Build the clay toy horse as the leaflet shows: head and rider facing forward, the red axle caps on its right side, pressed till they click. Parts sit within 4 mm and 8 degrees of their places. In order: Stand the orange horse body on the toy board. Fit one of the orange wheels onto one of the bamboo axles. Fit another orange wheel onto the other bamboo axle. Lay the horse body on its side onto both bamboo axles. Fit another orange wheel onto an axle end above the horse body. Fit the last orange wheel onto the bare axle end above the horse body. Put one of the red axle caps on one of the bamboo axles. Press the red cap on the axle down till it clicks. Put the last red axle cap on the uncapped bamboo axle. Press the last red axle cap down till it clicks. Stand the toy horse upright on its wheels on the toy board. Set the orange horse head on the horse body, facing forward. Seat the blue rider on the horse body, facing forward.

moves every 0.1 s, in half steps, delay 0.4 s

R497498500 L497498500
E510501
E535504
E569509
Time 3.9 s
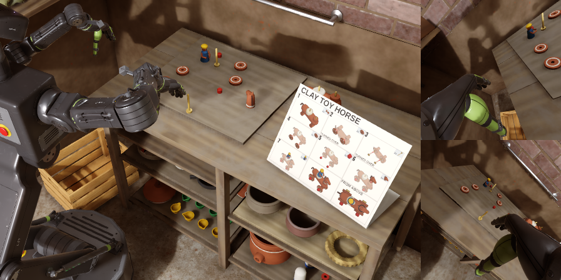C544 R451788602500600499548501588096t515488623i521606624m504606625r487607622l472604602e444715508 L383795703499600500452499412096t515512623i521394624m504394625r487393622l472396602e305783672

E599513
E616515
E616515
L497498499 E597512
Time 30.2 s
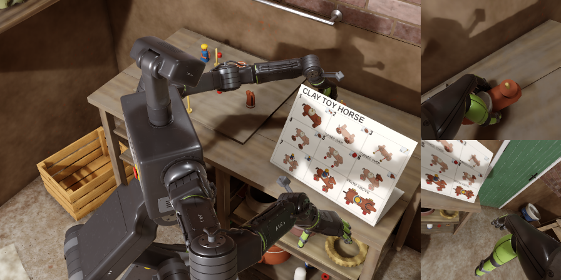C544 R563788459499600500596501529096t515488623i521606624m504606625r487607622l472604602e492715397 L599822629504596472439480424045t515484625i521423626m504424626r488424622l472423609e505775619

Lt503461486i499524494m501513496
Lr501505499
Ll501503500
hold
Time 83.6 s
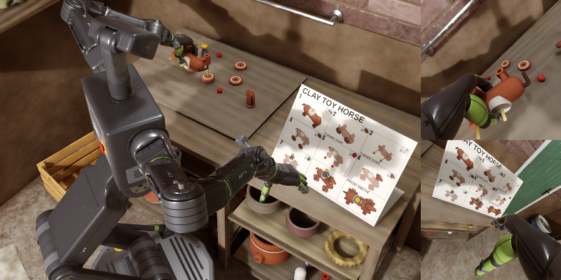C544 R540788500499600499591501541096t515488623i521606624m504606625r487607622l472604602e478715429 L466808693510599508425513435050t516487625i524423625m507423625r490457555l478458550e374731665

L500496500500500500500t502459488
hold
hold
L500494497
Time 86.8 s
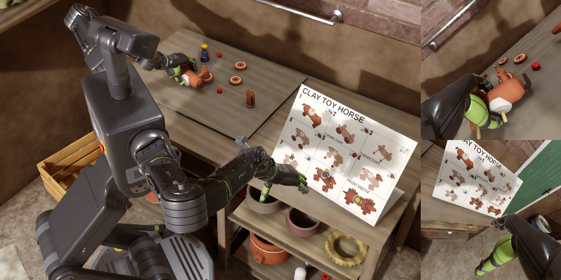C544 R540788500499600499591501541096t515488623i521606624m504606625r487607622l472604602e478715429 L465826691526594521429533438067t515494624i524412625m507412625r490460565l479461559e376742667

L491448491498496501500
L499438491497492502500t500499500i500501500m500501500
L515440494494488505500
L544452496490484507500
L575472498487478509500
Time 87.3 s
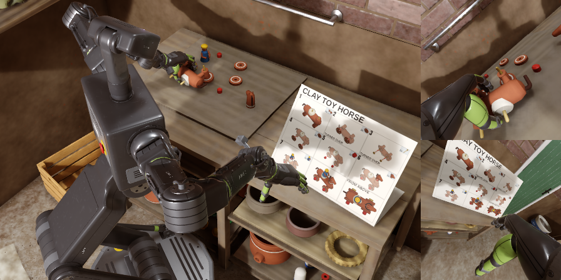C544 R540788500499600499591501541096t515488623i521606624m504606625r487607622l472604602e478715429 L464823690526594521430533437067t515494624i524413625m507412625r490460566l479461559e374739666

L593490499485476511500
L600500499485476511500
L602504498488476511500e620646522
L601512496488476511500e635618506
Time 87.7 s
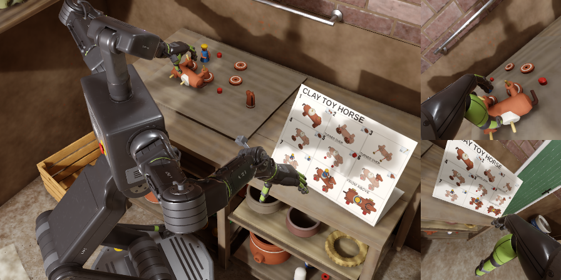C544 R540788499499600499591501541096t515488623i521606624m504606625r487607622l472604602e478715429 L468810689521596519435529430065t515493624i524413625m507413625r490460566l479461559e374735666

L598520496487476509500e636586493
L594532497489476508500
L583538499491478509500
L568540498493482507500
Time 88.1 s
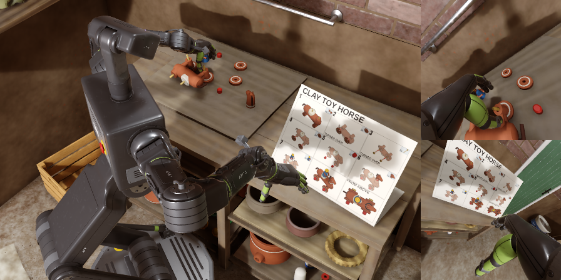C544 R540788500499600499591501541096t515488623i521606624m504606625r487607622l472604602e479714429 L488810689510599512447515416065t515493624i524413625m507413625r490460566l479461559e394764673

L546534499495486504500
L523524501498492501500
L506512501
L500504500
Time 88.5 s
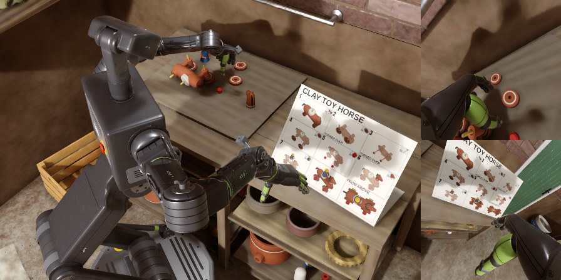C544 R540788500499600499591501541096t515488623i521606624m504606625r487607622l472604602e479714429 L508817688501600503462503408065t515493624i524413625m507413625r490460566l479461559e422780670

hold
hold
hold
hold
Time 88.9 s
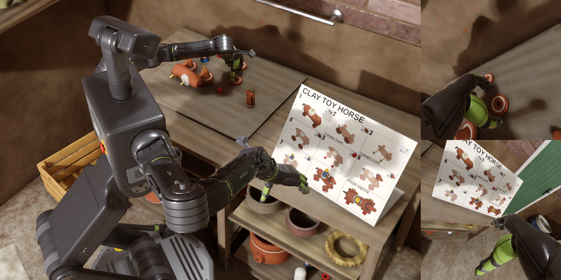C544 R541788500499600499591501541096t515488623i521606624m504606625r487607622l472604602e479714429 L515823687499600500468500405065t515493624i524413625m507413625r490460566l479461559e432783666

hold
hold
L496498501
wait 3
L498504501
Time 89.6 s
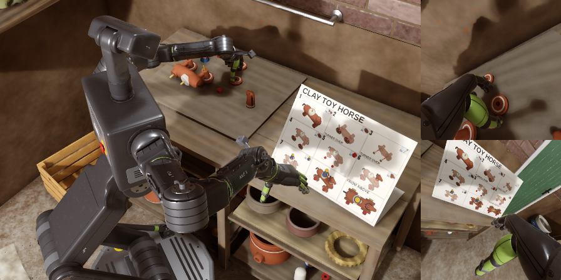C544 R540788500499600499591501541096t515488623i521606624m504606625r487607622l472604602e479714429 L515823687499600501468500405065t515493624i524413625m507413625r490460566l479461559e431783666

L497514500
L497524500
L497530500
L498526501
L497518502
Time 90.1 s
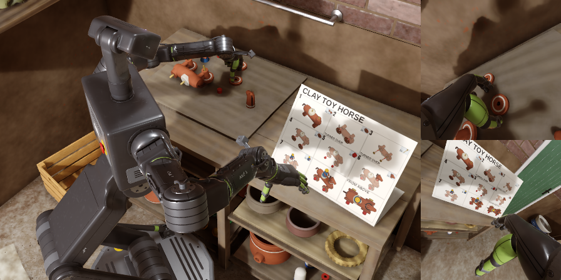C544 R540788500499600499591501541096t515488623i521606624m504606625r487607622l472604602e479714429 L515823688499600501468500405065t515493624i524413625m507413625r490460566l479461559e431783666

L497508500
hold
hold
Lt500494500i500506500m500506500
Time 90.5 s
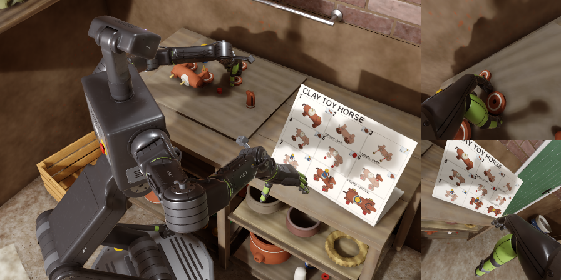C544 R540788500499600499591501541096t515488623i521606624m504606625r487607622l472604602e479714429 L515829688499600500468500405065t515493624i524413625m507413625r490460566l479461559e430785665

L498498501t500488500i500512500m500512500
Lt500493500i500507500m500508500
Lt500495500i500501500m500502500r500500499
Lt501489499i499503499m500501499r500500497l500499498
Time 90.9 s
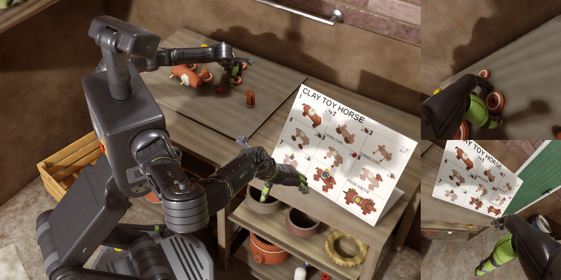C544 R540788500499600499591501541096t515488623i521606624m504606625r487607622l472604602e479714429 L514831688499600501468500405065t515493624i524413625m507413625r490460566l479461559e430786665

Lt501483498i499507499m500505498l501500497
Lr500500497l501499497
Lt501483497i499511499m499509498r500500497l501499498
Lr500500497l501500498
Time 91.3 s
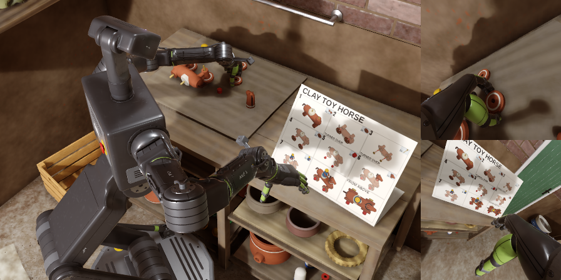C544 R540788500499600499591501541096t515488623i521606624m504606625r487607622l472604602e479714429 L514831688499600501468500405052t515487624i524420626m507421626r490460566l479461559e430786665

Li499511499r500500497l500500498
Lr500500497l500500498
hold
L499490498r500499498l500499498
L497478500500498500500
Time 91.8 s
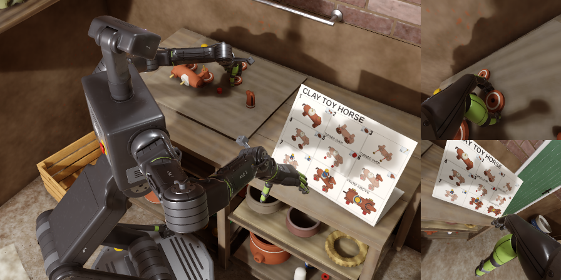C544 R540788500499600499591501541096t515488623i521606624m504606625r487607622l472604602e479714429 L514831688499600500468500405049t515484624i524420625m506421625r490460561l479460555e430786665

L487458502502496499500
L474444502504494495500r499499499l500499498
L457432499506490491500e462474520
L443428497507486490500e452470522
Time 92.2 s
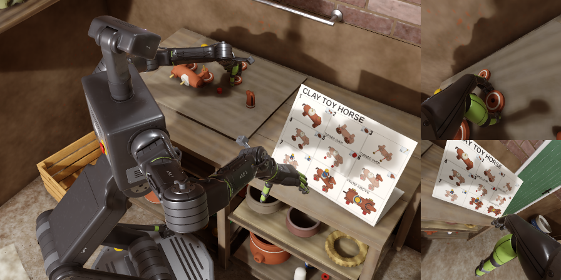C544 R541788500499600499591501541096t515488623i521606624m504606625r487607622l472604602e479714429 L514830688499600500468500405049t515485624i524420625m506422625r490460558l479459553e430786665

L435430495507484490500r500499499
L429438494507484490500
L420454496508484487500
L413472496508484487500
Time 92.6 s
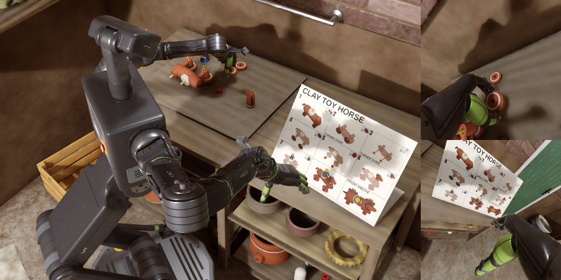C544 R541788500499600499591501541096t515488623i521606624m504606625r487607622l472604602e479714429 L508817688504600504475505403049t514485624i524420625m506422625r490459557l478458551e425782668

L420492496507486490500
L439506497505488494500
L466512500502492496500
L487512502
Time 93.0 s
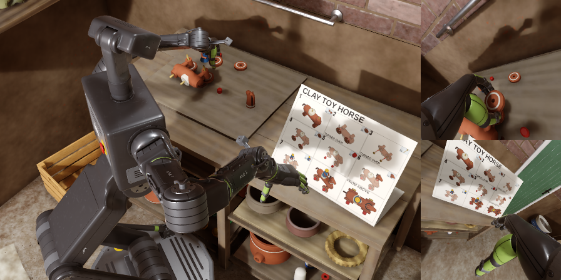C544 R540788500499600499591501541096t515488623i521606624m504606625r487607622l472604602e479714429 L492805687512599512487513402049t514485624i524420625m506422625r490458556l478458551e411776672

hold
L499502498
hold
hold
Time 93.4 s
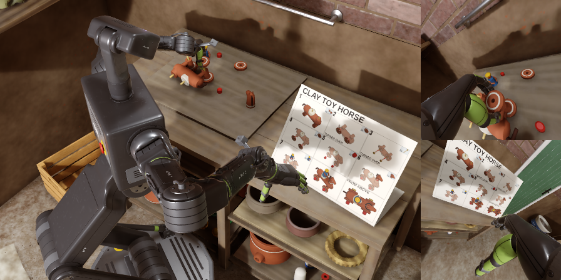C544 R540788500499600499591501541096t515488623i521606624m504606625r487607622l472604602e479714429 L481806687517597516495517402049t514485624i524420625m506422625r490458556l478458551e398770673

L500498500
hold
hold
hold
hold
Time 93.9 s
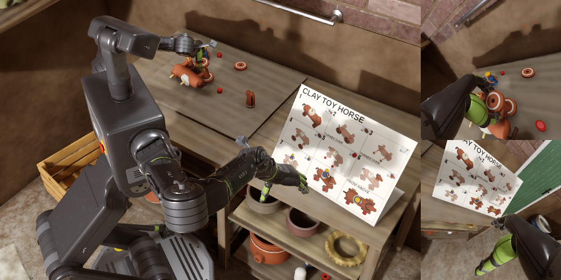C544 R540788500499600499591501541096t515488623i521606624m504606625r487607622l472604602e479714429 L481807687516597516495517402049t514485624i524420625m506422625r490458556l478458551e397770673

L502498499
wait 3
L500500500500500497500
L502502499499500496500
L502504499499500496500
L502506499
L503508500
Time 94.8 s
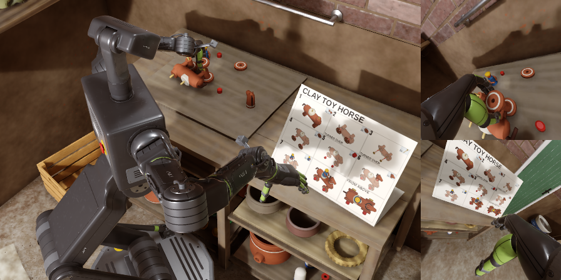C544 R540788500499600499591501541096t515488623i521606624m504606625r487607622l472604602e479714429 L481807687516597516495517402049t514485624i524420625m506422625r490458556l478458551e398770673

L503510500
L501510502
L501508502
L501506502
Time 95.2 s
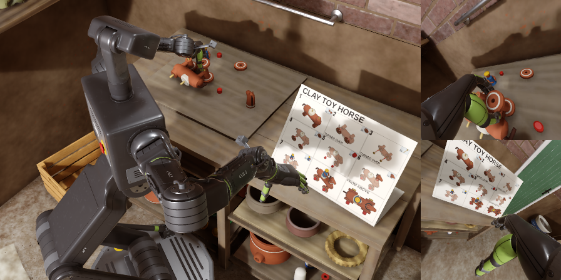C544 R540788500499600499591501541096t515488623i521606624m504606625r487607622l472604602e479714429 L481808687519597516496517402049t514485624i524420625m506422625r490458556l478458551e397770672

L501508502
L501508502m501507499r500499499
L501508502
L501508502
